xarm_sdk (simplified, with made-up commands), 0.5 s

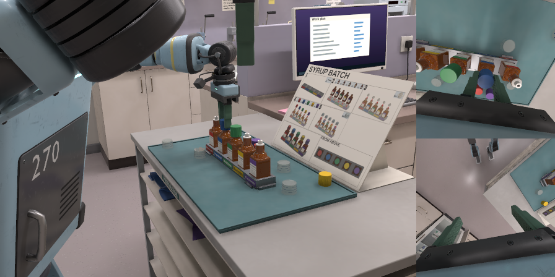R 425 -75 401, 0 0 -100, 0 100 0, 110. L 360 532 126, 0 0 -100, -41 91 0, 31. Base. Camera 424 -631 457, -10 95 -31, 100 9 -5
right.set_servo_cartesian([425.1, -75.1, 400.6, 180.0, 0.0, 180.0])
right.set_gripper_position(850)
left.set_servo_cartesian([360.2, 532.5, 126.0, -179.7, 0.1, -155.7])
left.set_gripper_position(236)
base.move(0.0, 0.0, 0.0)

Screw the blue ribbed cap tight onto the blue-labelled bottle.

right.set_servo_cartesian([425.4, -74.8, 400.5, 180.0, 0.0, 180.0])
left.set_servo_cartesian([361.2, 532.3, 125.0, -179.8, 0.5, -175.3])
left.set_gripper_position(335)
base.move(0.1, 0.0, 0.0)
